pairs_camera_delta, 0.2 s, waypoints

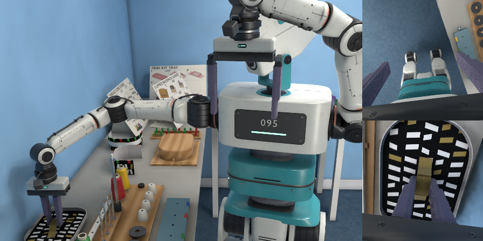R -434 350 1256, 4 94 34, -100 1 8, 24. L 143 -23 841, 4 94 34, -94 -8 34, 128. Base. Camera 790, -4 -94 -34

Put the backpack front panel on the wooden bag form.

R: position x=+7 y=-35 z=-23 rotation rx=-0.2 ry=-2.1 rz=-0.7 grip=-24 | L: position x=+0 y=+0 z=+0 | base forward=+0 left=+0 turn_left=+0.0
